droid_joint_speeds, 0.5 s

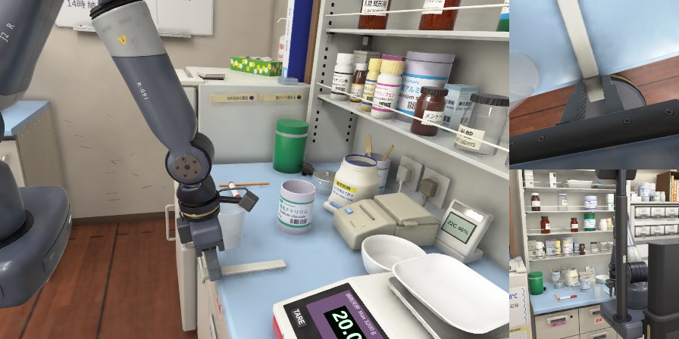R joints 9 44 111 5 15 -14, 440 -55 16, 17 -1 -98, 0 -100 1, 25. Torso joints 538. Camera 355 -556 425, 27 89 -38, 96 -26 6

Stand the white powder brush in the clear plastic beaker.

[-0.06, -0.30, -0.12, -0.44, 0.60, 0.23, 1.00, 0.000]
